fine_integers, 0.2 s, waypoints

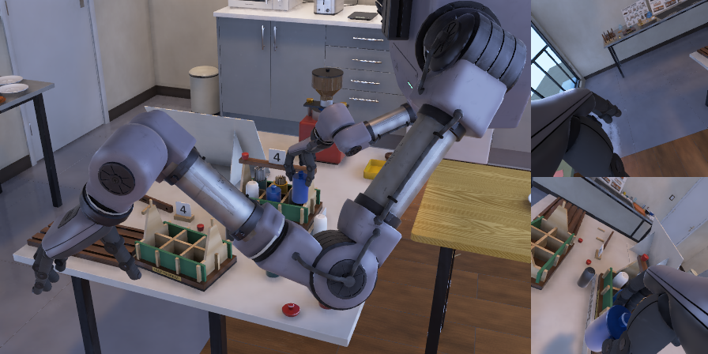R 235 -441 238, 0 0 -100, 70 -71 0, 39, tips 15 19 124, 23 73 125, 5 73 125, -12 42 56, -28 40 51. L 573 328 477, -9 -16 -98, -98 16 7, 96, tips 15 12 123, 26 -105 124, 5 -106 125, -16 -106 122, -40 -102 103. Base. Camera 327 1019 966, 0 -90 -44, -100 0 -1
23515,-44106,23754,-29018,-11954,0,3863,1463,1935,12424,2280,7269,12505,500,7327,12516,-1171,4223,5605,-2764,3967,5095,57252,32782,47737,19279,-22576,885,9600,1503,1200,12308,2592,-10545,12443,500,-10622,12529,-1612,-10634,12168,-3973,-10205,10317,0,0,0

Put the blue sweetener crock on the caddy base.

28775,-42744,24254,-28053,-14072,4,2403,1647,3678,12098,2185,6434,12337,500,6465,12231,-1161,4230,5594,-2744,3977,5085,57276,32790,47754,19273,-22572,894,9600,1500,1199,12308,2592,-10544,12443,500,-10620,12530,-1612,-10633,12168,-3972,-10203,10318,-12,-16,0
